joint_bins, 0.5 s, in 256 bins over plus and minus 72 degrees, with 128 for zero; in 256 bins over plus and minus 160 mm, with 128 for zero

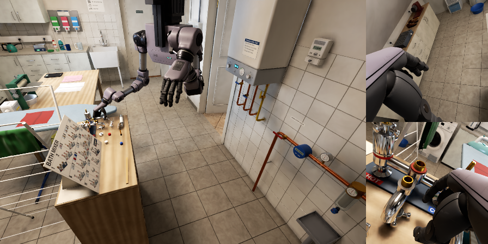R joints -9 9 96 -11 -50 51, 452 -359 59, 17 15 -97, 78 -62 4, 27, tips 15 20 124, 23 80 126, 5 44 74, -11 40 66, -27 37 60. L joints 57 26 95 27 -115 3, 593 425 530, 0 0 -100, -100 0 0, 96, tips 15 12 123, 26 -105 124, 5 -106 125, -16 -106 122, -40 -102 103. Torso joints 765. Base. Camera 1106 770 831, -72 -41 -57, -51 86 3

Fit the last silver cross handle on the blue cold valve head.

130 128 120 126 137 139 33 128 134 127 127 119 127 128 128 126 128 128 127 128 128 128 128 128 128 128 128 128 255 128 128 128 128 128 128 128 128 128 128 128 128 128 128 128 128 128 128 128
